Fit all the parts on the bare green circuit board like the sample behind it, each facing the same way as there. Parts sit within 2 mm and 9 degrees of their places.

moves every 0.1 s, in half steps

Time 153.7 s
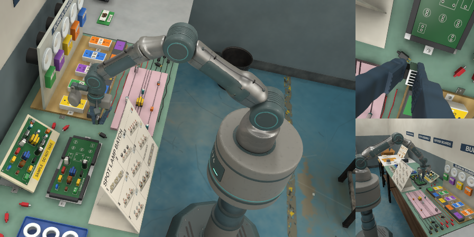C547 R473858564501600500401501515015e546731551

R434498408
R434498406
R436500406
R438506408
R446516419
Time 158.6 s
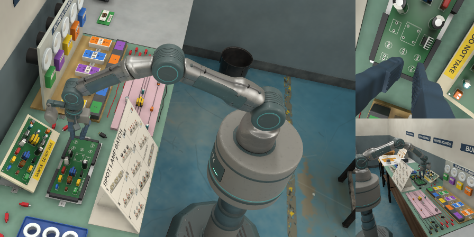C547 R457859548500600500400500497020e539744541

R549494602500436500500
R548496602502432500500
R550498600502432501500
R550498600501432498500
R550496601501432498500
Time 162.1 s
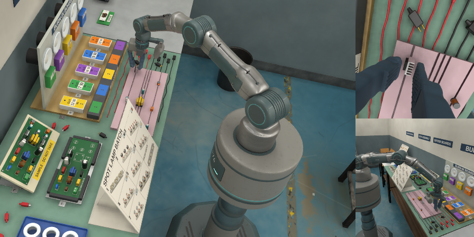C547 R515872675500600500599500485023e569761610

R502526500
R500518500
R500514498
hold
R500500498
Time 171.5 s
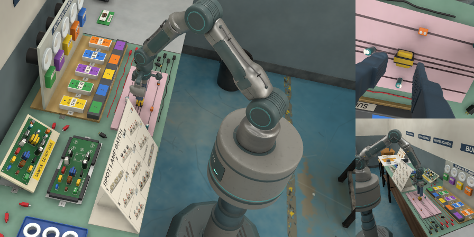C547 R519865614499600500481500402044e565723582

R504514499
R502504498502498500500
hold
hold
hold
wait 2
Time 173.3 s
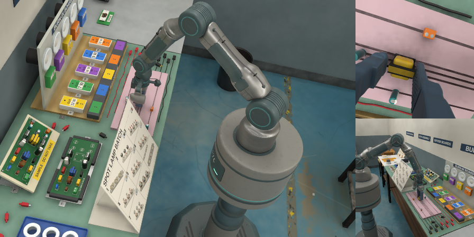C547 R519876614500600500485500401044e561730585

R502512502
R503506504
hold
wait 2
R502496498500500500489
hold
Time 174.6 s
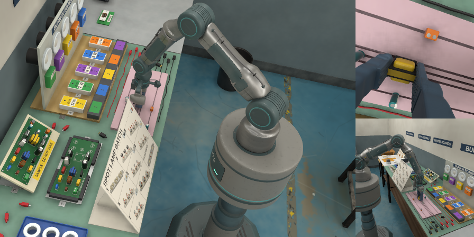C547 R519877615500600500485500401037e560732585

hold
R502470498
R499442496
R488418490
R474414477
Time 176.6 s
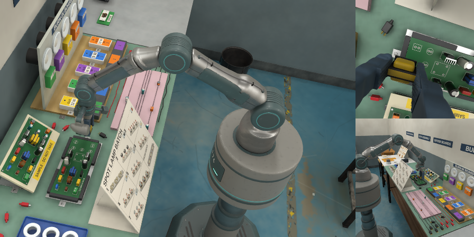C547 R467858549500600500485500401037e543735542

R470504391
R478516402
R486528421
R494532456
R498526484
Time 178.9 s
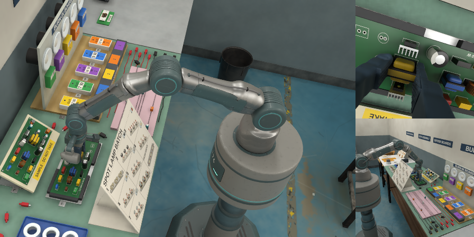C547 R461875528500600500484500401037e536751530

R502498500500500500510
R502498500500500500504
hold
hold
hold
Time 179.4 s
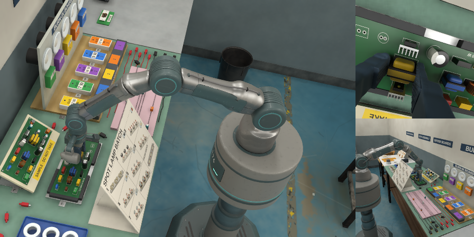C547 R461875528500600500484500401041e536751530

hold
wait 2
R504470497
R504442501
R510424525500506500500
R519432556500512500500
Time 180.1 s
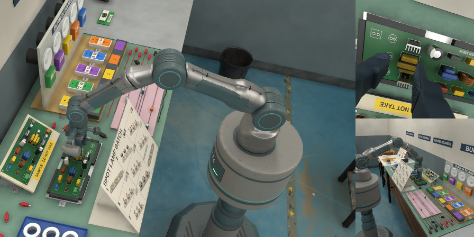C547 R462864531500600500481500402041e539744531

R527454585500522500500
R535476603500530500479
R539492610500538498500
R541494611500540500500
R545498609502542499500
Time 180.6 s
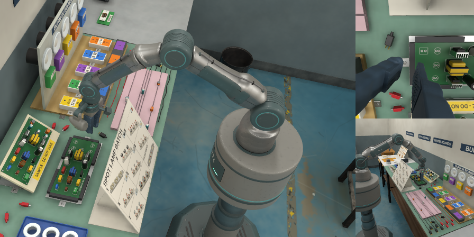C547 R471860558499600499453499412020e544734546

R547496608502542499500
R549498605502542499500
R551496606500542500500
R554496603500542500500
R558498602501540499500
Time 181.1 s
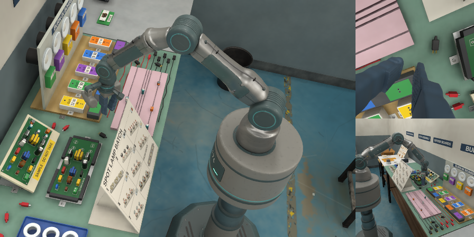C547 R484860586499600499423499436020e550730561

R560498601503540500500
R560496601503542500500
R564496599502542501500
R565498597500542500500
R568498596501542498500
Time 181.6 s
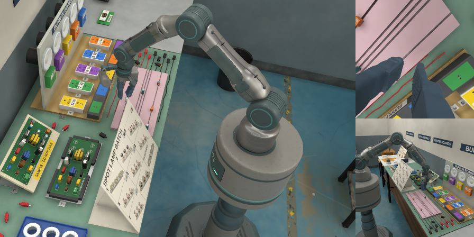C547 R500860612499600499405499469020e558727576

R571498595501540498500
R573500592502540499500
R573504587502540500500
R566514576502540500500
R556526562500536500500
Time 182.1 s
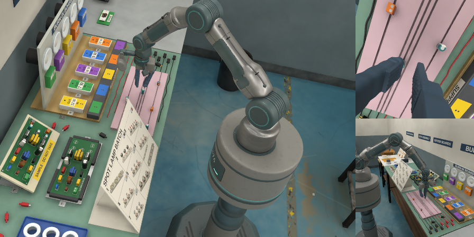C547 R518862635499600500400499505020e567728590

R532532536502526498500
R513530513502516500500
R502516498
R504504497
hold
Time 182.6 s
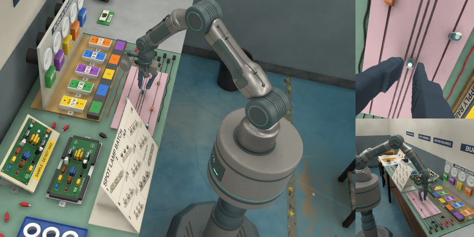C547 R520868638499600500401499515020e567732594

R502496500500500500500
hold
hold
R502508498
R502522498
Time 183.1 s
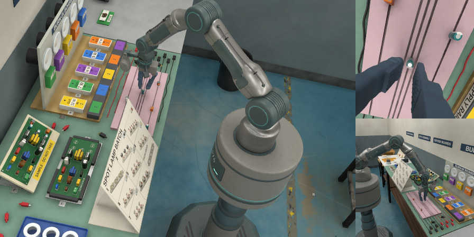C547 R520869638500600500401499515020e567732594

R502536498
R502542498
R504534497
R508520497
R506504499
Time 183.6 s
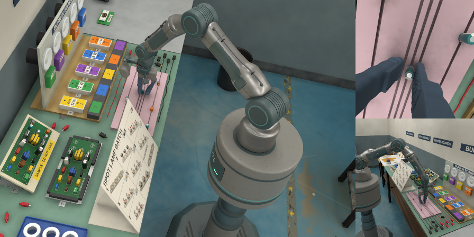C547 R521878638500600500401500515020e565738596

hold
hold
hold
R502498498500500500489
hold
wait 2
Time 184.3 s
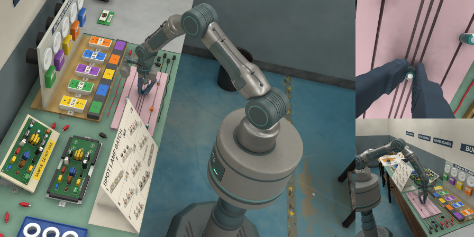C547 R521878638500600500401500515012e565739597

hold
R504496499500500500496
hold
hold
hold
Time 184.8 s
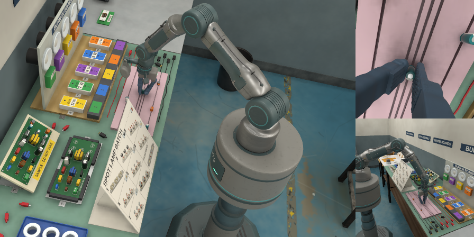C547 R521878638500600500401500515012e565739597

R502472498
R499444496
R492418487
R484416472
R466430448
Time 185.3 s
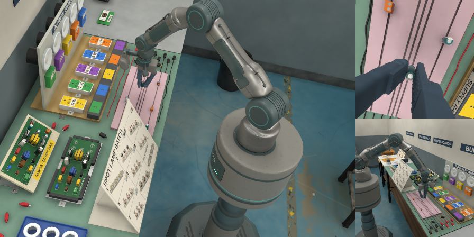C547 R518862634499600500401499515012e568729592

R449456425
R438480410
R436490408
R438496408
R438496408
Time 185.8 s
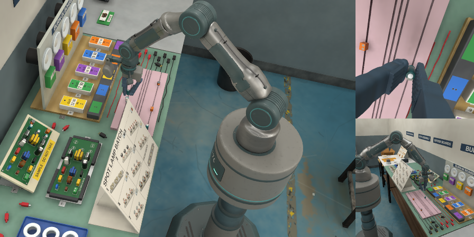C547 R502858611500600501401500515012e560725578

R438498408
R436496408
R436496408
R438496408
R438498408
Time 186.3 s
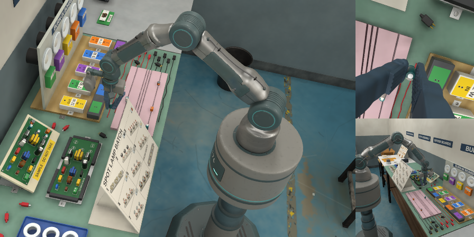C547 R485858588500600501401500515012e552728565

R438498408
R436496408
R436496408
R436498408
R438498408
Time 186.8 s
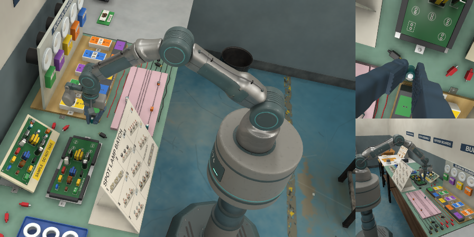C547 R467858564500600500401500515012e544736551

R438500408
R439506412
R448518423
R459528439
R479532465
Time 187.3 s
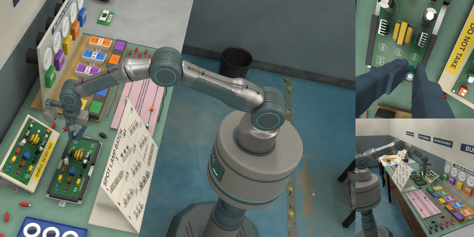C547 R453863545500600500401500515012e537749540

R494528487
R502514498
hold
hold
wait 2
R502512500500502500500
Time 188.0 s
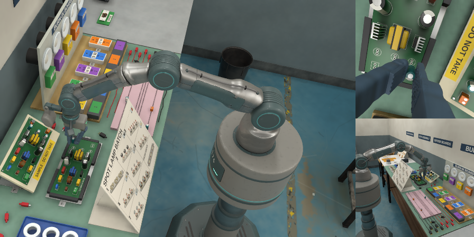C547 R453866544500600500401500515012e536753539

R502528500
R504534499
R504526499
R504516499
R502512500
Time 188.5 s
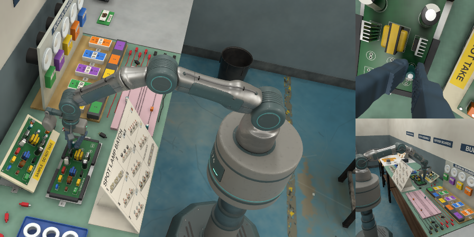C547 R453873544500600500401500516012e534758539

R502508500
R504506497
R504502497
hold
hold
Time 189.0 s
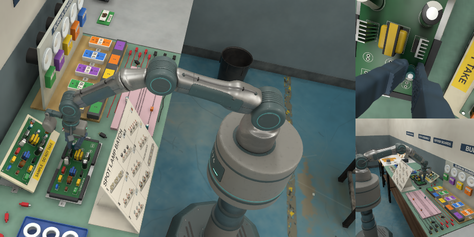C547 R453875544500600500401500516012e534759539

R502498500500500500510
R502498500500500500505
hold
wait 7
R504496497
hold
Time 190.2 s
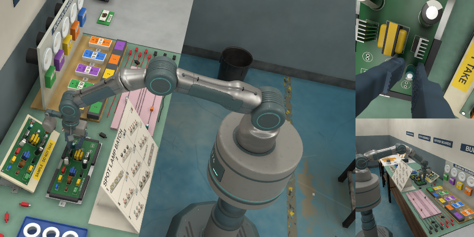C547 R453875544500600500401500516017e534759539

hold
R504498499
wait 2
R502472500
R502446502
R513426516
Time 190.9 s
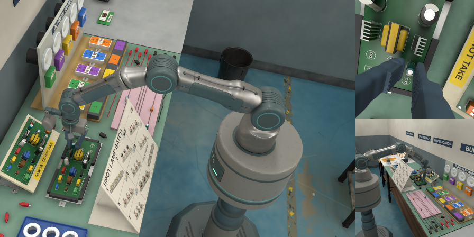C547 R453872544500600500401500516017e535756539

R528428536
R542446562
R553470581500500500503
R560488592
R561494592
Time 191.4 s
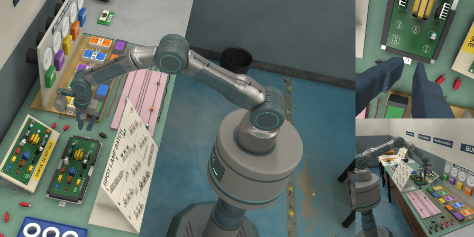C547 R463859561499600500401499516020e541740548

R560496590
R560498590
R560496592
R562496592
R560496592
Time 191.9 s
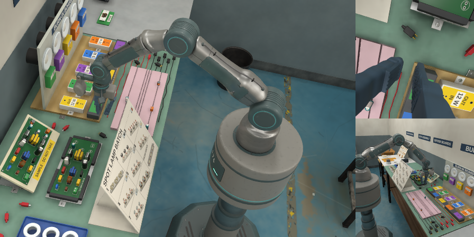C547 R479859585499600500401499515020e548732562

R562498592
R560498592
R560498592
R560502590
R558506588502498500500
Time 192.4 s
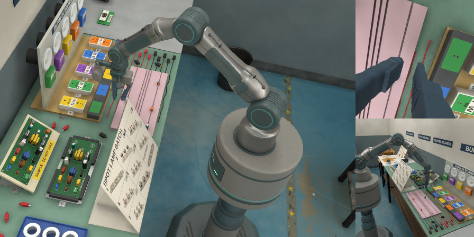C547 R494860610499600500401499515020e556730576

R552518575
R541528559
R525532531
R510526511
R502514500
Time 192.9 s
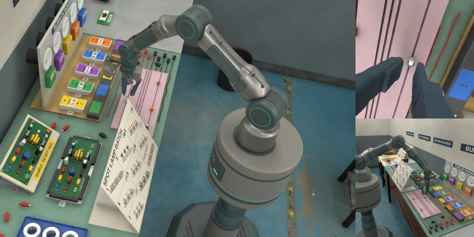C547 R502867622499600500401499515020e558734584

hold
hold
hold
R502508498
R500520498
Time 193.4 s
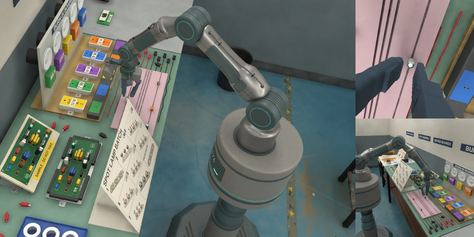C547 R502868622499600500401499515020e558735585

R502536498
R502542498
R506534497
R506518497
R506504499
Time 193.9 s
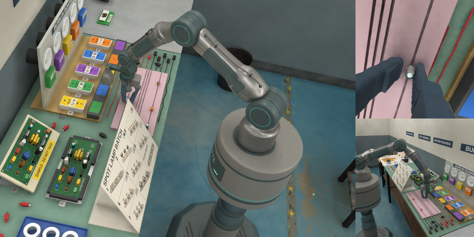C547 R503877622500600500401500515020e555741586

R504500499
hold
hold
R502496498500500500489
hold
hold
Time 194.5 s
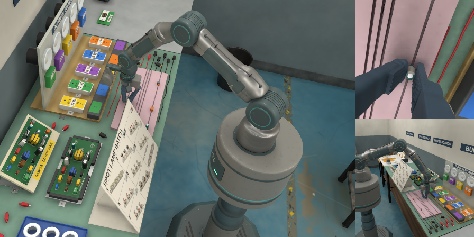C547 R503877622500600500401500515013e555741586

hold
hold
R502498500500500500496
hold
hold
R504496497
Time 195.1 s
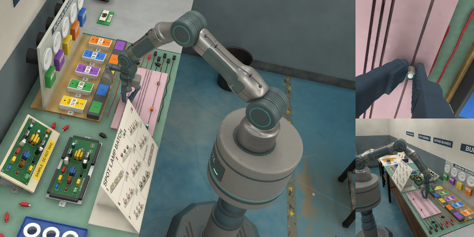C547 R503877622500600500401500515012e555741586

hold
R502492498
R502472500
R502448498
R496424488
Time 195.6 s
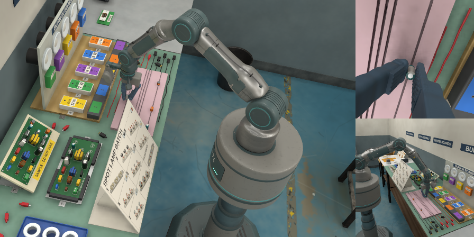C547 R503873622499600500401499515012e557738585

R490416473
R476430445
R462454419
R454476404
R454488402
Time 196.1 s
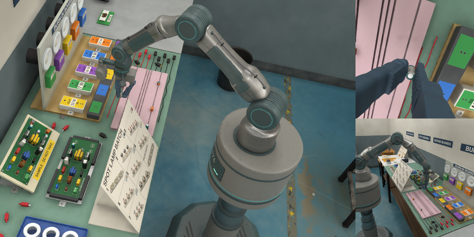C547 R495858607500600501401500515012e556728574

R454496402
R454496402
R454498402
R454498402
R452498402
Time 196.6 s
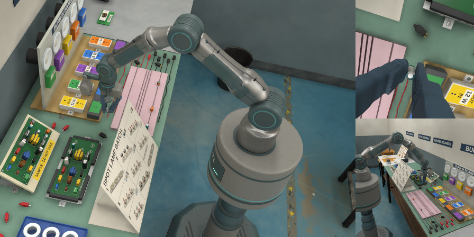C547 R482858582500600501401500515012e550729560

R452496402
R452496402
R454498402
R454500402
R456506405
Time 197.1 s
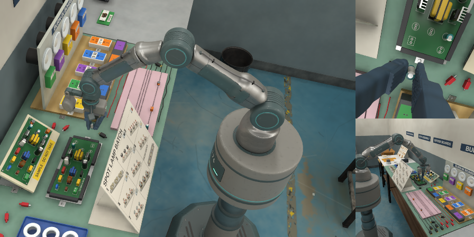C547 R470858559500600501401500515012e543734546

R462518419
R471528436
R485532464
R496526486
R502514500
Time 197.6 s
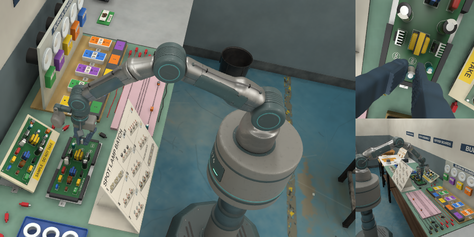C547 R462865543500600500401500515012e539743538

hold
hold
R504496497500502500500
hold
hold
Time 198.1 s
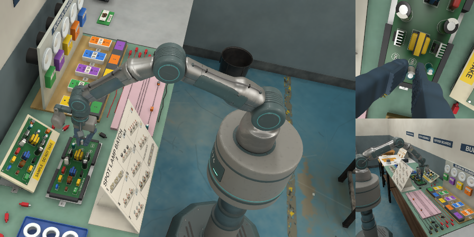C547 R462866543500600500401500516012e539744538

R500512500500498500500
R498526500500496500500
R500532500
R502526498
R504516497
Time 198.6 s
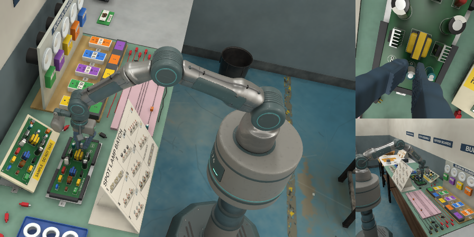C547 R462871543500600500401500514012e537748539

R504512497
R502508500
R502508500
hold
hold
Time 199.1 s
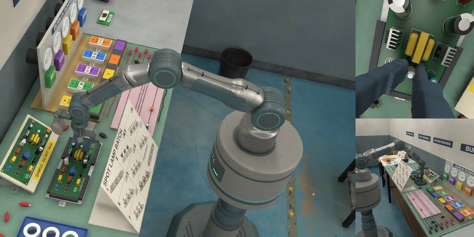C547 R462875543500600500401500514012e536750539

hold
R502498498500500500510
R502498498500500500505
hold
hold
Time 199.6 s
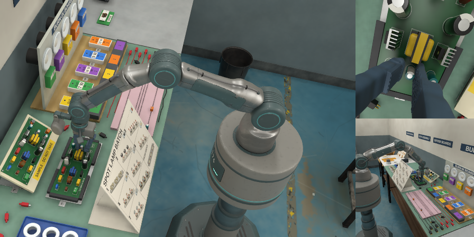C547 R462875543500600500401500514017e536750539

hold
hold
R502470500
R501442504
R506426527500490502500
R515434554500474500500
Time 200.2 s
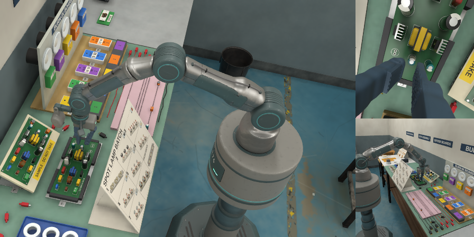C547 R462864546499600500400499509017e539744540

R523454584500450500500
R531474601500430500503
R536488608500416500500
R540494608502410498500
R545496606503408499500
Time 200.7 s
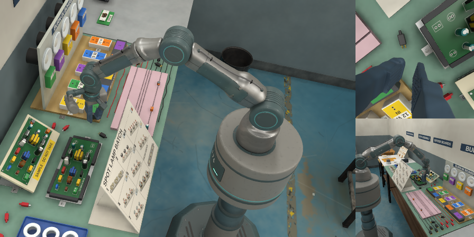C547 R470860573500600500417500444017e544737554

R552496603500408500500
R562496599500408500500
R571496592500406500500
R583496575502406499500
R596498560502408499500
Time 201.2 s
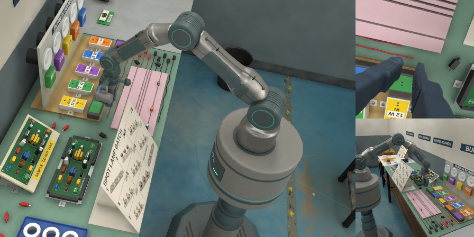C547 R488860596500600499486499401020e551731568

R606496533502408500500
R613496507502408500500
R613498478502408500500
R609500458501408498500
R601502444501408498500
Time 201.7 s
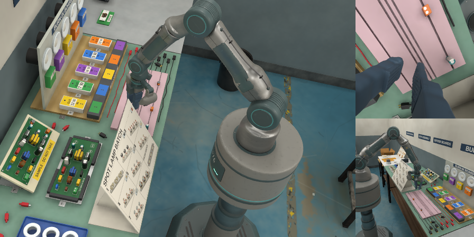C547 R516860594499600500563500422020e563717570

R595506437501408498500
R581516437501410499500
R565526443499418498500
R538530465499438498500
R516528486499462498500
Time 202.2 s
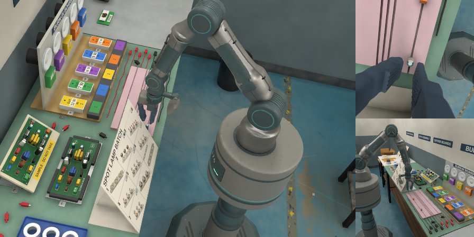C547 R532866581500600500598500480020e565713566

R503516497500482498500
R502504500500494500500
hold
hold
R500508498
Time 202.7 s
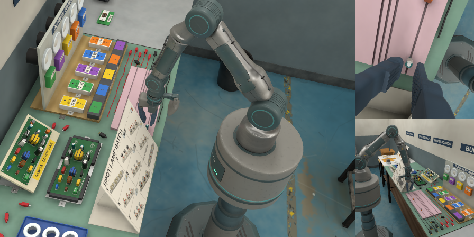C547 R532868581500600500599500485020e563714566

R498522498
R500538498
R502542498
R500534498
R498518500
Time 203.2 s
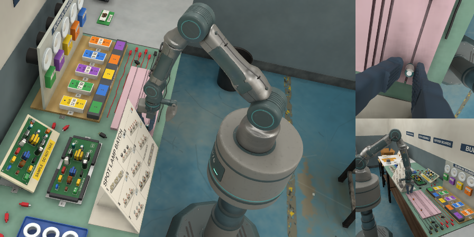C547 R531877581500600500599500485020e558721568

R498506500
hold
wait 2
R504498497500500500489
hold
hold
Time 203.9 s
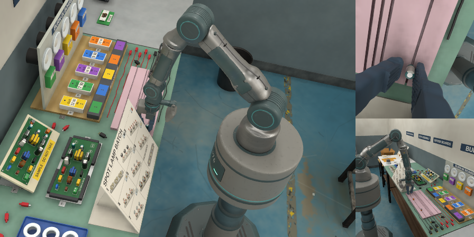C547 R531878581500600500599500485016e557722569

hold
hold
hold
R502496500500500500496
hold
hold
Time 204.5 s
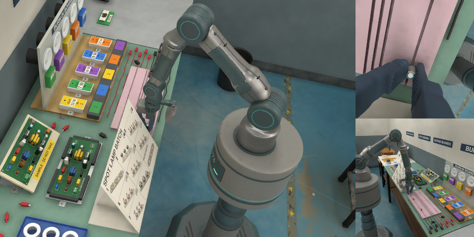C547 R531878581500600500599500485012e558722569

hold
R502472498
R500446500
R489422510500508500500
R473420522500520500500
